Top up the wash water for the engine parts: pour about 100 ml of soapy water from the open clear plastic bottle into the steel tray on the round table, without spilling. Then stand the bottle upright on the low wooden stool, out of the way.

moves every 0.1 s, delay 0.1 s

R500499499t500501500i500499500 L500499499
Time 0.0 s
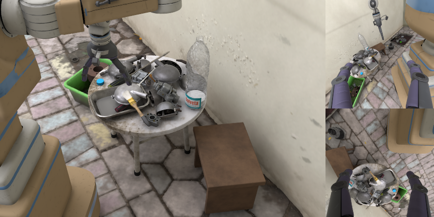C543 R454696491500600500401500517126t500426646i500574647e500613473 L348660521588545484472522407126t500575646i500426647e244648504

R500499501501502500500t500502501i500497501
R501499503502504501500t500507502i500489503
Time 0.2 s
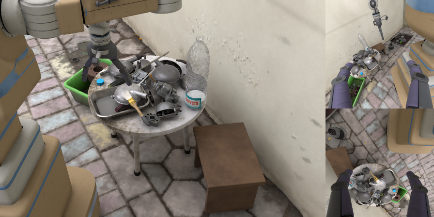C543 R454697491500600500402500517126t500426646i500573647e500613473 L348660521588545484472522407126t500575646i500426647e244648504

R503498507504509503500t500502501i500497501
R504498512506515505500t500506502i500490503
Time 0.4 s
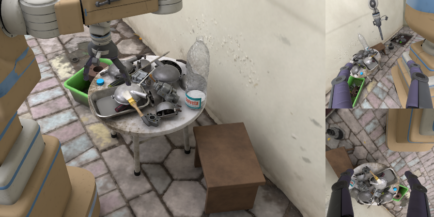C543 R454696493499600502402498521121t500430648i500567649e500613472 L348660521588545484472522407126t500575646i500426647e244648504

R507499516507522506500t500499499i500501499
R509499520509526507500t500505501i500493502
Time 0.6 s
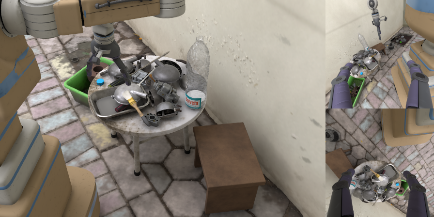C543 R455696496495600507406493535116t500432648i500565649e502613468 L348660521588545484472522407126t500575646i500426647e244648504

R511498522511529507500t500510502i500485502
R514498522511530507500t500500499i500502499
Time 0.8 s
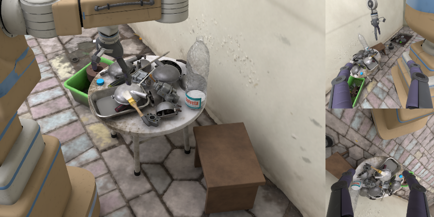C543 R458696501492599515416486552113t500434648i500563650e504614463 L348660521588545484472522407126t500575646i500426647e244648504

R515497521511530506500t500503500i500497500
R517497521512530505500t500492497i500513496
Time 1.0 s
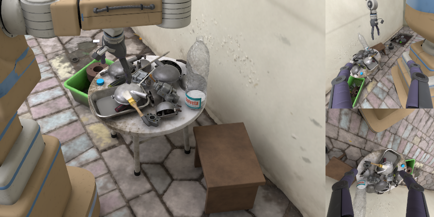C543 R461696506492597525431477568107t500436648i500559650e505614457 L348660521588545484472522407126t500575646i500426647e244648504

R518497520512530506500
R519496518512529507500
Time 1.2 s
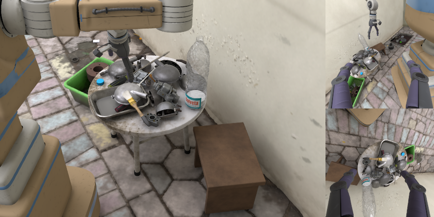C543 R465696511496594534449468580114t500433647i500563649e505614453 L348660521588545484472522407126t500575646i500426647e244648504

R521496518513528508500
R523495518513527509500
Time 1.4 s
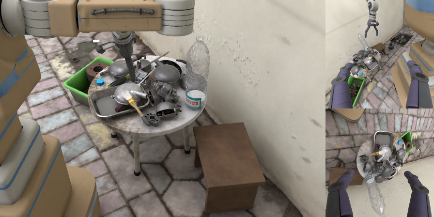C543 R470695515499590543470459586122t500430646i500569647e506615449 L348660521588545484472522407126t500575646i500426647e244648504

R524495517514527510500
R523495515514526512500
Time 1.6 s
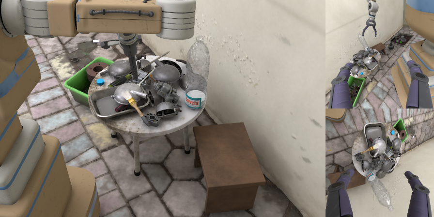C543 R475694520503586552491449585123t500430646i500569647e506614444 L348660521588545484472522407126t500575646i500426647e244648504

R524495513514525514500
R525494512515524515500
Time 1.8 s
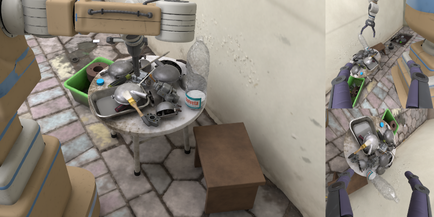C543 R481693523506580559513440579123t500430646i500569647e506614440 L348660521588545484472522407126t500575646i500426647e244648504

R525494511515523516500
R524494510516523517500
